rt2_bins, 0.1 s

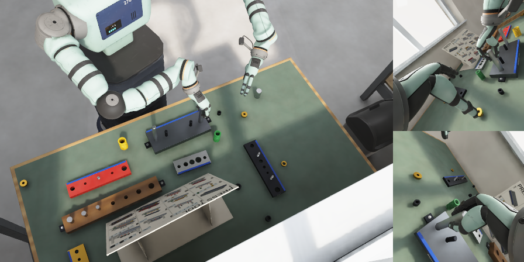R 469 54 103, 2 -1 -100, 100 -3 2, 12, tips 13 25 104, 20 49 105, 5 51 105. L 515 233 162, 9 -36 -93, -55 76 -35, 81, tips 13 10 103, 18 -89 104, 3 -90 105. Base. Camera 896 -439 1229, -30 33 -89, 68 73 4

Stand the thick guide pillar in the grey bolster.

0 128 128 128 128 128 128 254 127 125 129 128 130 129 128 129 129 128 128 128 128 128 128 0 128 128 128 128 128 128 128 128 128 128 128 128
